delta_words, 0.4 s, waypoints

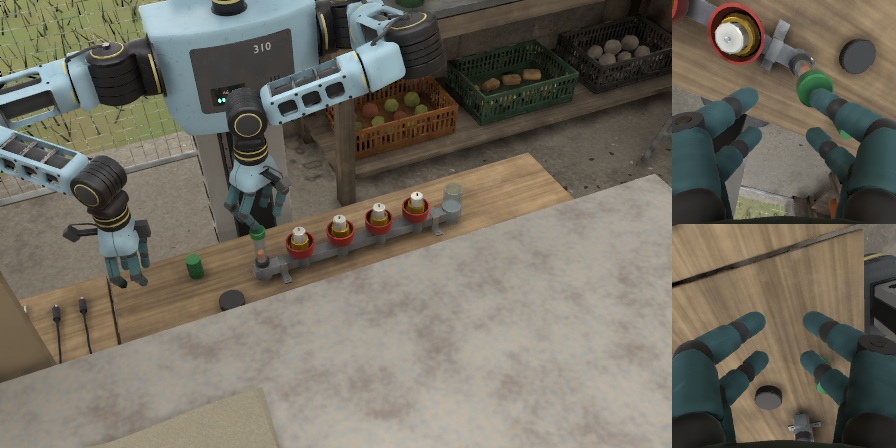R -405 893 784, 0 100 0, -11 0 99, 28, tips 19 -22 131, 19 22 131, -19 22 131, -19 -22 131. L -173 837 876, -1 100 -4, -68 -4 -74, 38, tips 19 27 130, 19 -27 131, -19 -27 131, -19 27 131. Base. Camera 1783, -2 70 71, 100 3 0

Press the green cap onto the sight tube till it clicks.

R right 1 near 1 tipaway 0 open 1t500500499i500500500m500501500r500500500 L right 2 up 1 away 1 tipaway 2 tipright 1 open 1t500501503i500499500m500500500r500500500 B500500500
